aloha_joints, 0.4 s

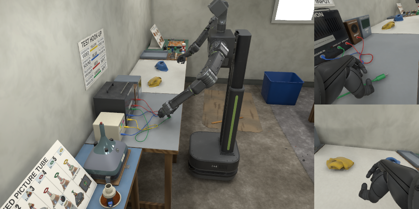R joints 25 107 -73 134 -9 -27 143, 355 -368 162, 23 40 -88, 87 -49 0, 9, tips 15 24 91, 15 54 92, 6 37 62, -8 33 55, -18 32 51. L joints 45 73 -87 75 152 -44 -68, 403 385 33, -25 -40 -88, -84 54 0, 8, tips 14 -24 91, 15 -54 92, 6 -37 62, -9 -34 56, -18 -33 50. Torso joints 742. Base. Camera 251 1807 911, 13 -87 -48, -99 -14 -1
[0.784, 1.274, -1.519, 1.302, 2.655, -0.769, -1.190, 0.10, 0.014, -0.024, 0.091, 0.015, -0.054, 0.092, 0.006, -0.037, 0.062, -0.009, -0.034, 0.056, -0.018, -0.033, 0.050, 0.428, 1.866, -1.268, 2.342, -0.159, -0.472, 2.487, 0.11, 0.015, 0.024, 0.091, 0.015, 0.054, 0.092, 0.006, 0.037, 0.062, -0.008, 0.033, 0.055, -0.018, 0.032, 0.051, 0.742, 0.000, 0.000, 0.000]

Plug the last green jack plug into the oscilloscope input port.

[0.659, 1.265, -1.438, 1.379, 2.622, -0.673, -1.187, 0.11, 0.014, -0.024, 0.091, 0.014, -0.054, 0.092, 0.006, -0.036, 0.061, -0.009, -0.034, 0.055, -0.018, -0.033, 0.049, 0.427, 1.869, -1.265, 2.344, -0.155, -0.471, 2.485, 0.11, 0.015, 0.024, 0.091, 0.015, 0.054, 0.092, 0.006, 0.037, 0.062, -0.009, 0.033, 0.055, -0.017, 0.033, 0.051, 0.741, 0.000, 0.000, 0.000]
